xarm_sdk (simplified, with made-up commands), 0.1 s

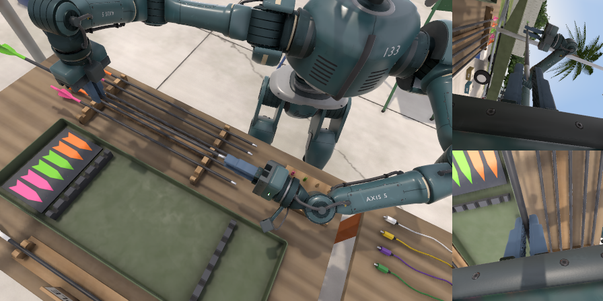R 292 -606 1020, 0 0 -100, -96 30 0, 7. L 405 -251 1021, -30 -95 1, 12 -3 99, 14. Base. Camera 664 -260 1517, -50 -1 -87, -17 98 9
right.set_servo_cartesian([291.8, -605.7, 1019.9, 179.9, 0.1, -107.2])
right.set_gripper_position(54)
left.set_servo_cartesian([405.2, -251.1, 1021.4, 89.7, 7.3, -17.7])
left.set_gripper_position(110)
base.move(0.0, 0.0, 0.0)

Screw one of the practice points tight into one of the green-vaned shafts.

right.set_servo_cartesian([291.5, -605.4, 1020.2, 179.8, 0.2, -107.2])
right.set_gripper_position(0)
left.set_servo_cartesian([404.7, -251.4, 1021.7, 89.9, 18.1, -17.7])
left.set_gripper_position(90)
base.move(0.2, 0.1, 0.0)
